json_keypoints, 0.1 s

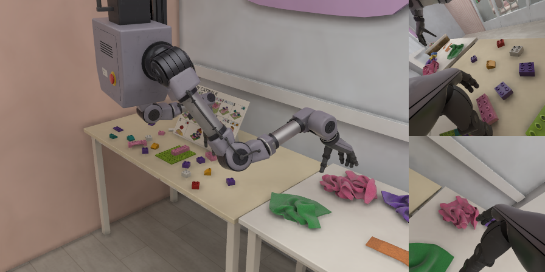R 593 -425 196, 0 0 -100, 100 0 0, 96, tips 15 -12 123, 26 105 124, 5 106 125, -16 106 122, -40 102 103. L 455 207 32, 0 -1 -100, 5 100 -1, 80, tips 15 1 124, 25 -95 125, 5 -94 125, -11 -40 66, -27 -38 59. Base. Camera -503 -1320 910, 47 78 -41, 86 -51 1
{"right": {"points": [592.8, -425.1, 315.7, 534.8, -425.4, 195.7, 650.8, -425.4, 195.7], "thumb": [15.0, -12.0, 123.1], "index": [25.9, 105.4, 124.4], "middle": [5.0, 106.3, 125.3], "ring": [-16.1, 106.2, 121.7], "little": [-39.7, 102.0, 103.2]}, "left": {"points": [455.1, 207.8, 152.4, 457.6, 257.2, 32.0, 452.4, 156.9, 32.7], "thumb": [14.6, 1.1, 124.1], "index": [24.9, -94.8, 125.3], "middle": [5.0, -93.9, 125.2], "ring": [-11.3, -40.3, 65.7], "little": [-27.0, -37.6, 59.4]}, "base": [0.0, 0.0, 0.000]}

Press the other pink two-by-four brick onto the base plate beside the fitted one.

{"right": {"points": [592.3, -424.6, 315.2, 534.3, -424.7, 195.2, 650.3, -424.8, 195.2]}, "left": {"points": [457.8, 201.7, 146.9, 460.9, 251.5, 26.7, 454.8, 150.6, 27.2], "thumb": [14.7, 1.6, 124.1], "index": [24.9, -94.6, 125.2], "middle": [5.0, -94.4, 125.1], "ring": [-11.5, -40.2, 65.3], "little": [-27.2, -37.1, 59.2]}}
